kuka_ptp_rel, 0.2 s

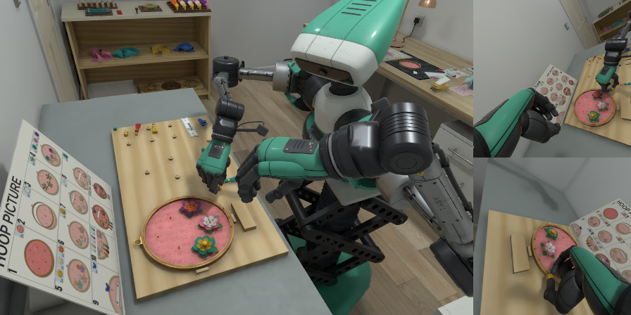R joints 102 28 -84 113 71 -64 33, 454 87 884, -1 0 -100, 56 83 0, 3, tips 18 33 107, 18 57 108, 7 45 62, -10 42 56, -22 41 51. L joints 88 88 -25 99 117 -88 -15, 440 383 1157, 20 -16 -97, -77 59 -26, 12, tips 15 -33 125, 21 -60 125, 4 -60 126, -12 -61 122, -28 -63 109. Torso joints 149. Base. Camera 583 724 1504, -21 -76 -61, -97 22 6

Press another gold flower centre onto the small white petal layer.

R: PTP_REL {A1 0.74, A2 -9.23, A3 -0.98, A4 -8.91, A5 -3.30, A6 -1.59, A7 5.86}
R: GRIP(0.0)
L: PTP_REL {A1 -0.23, A2 0.23, A3 -0.12, A4 0.10, A5 0.16, A6 0.27, A7 -0.14}
L: GRIP(12.1)
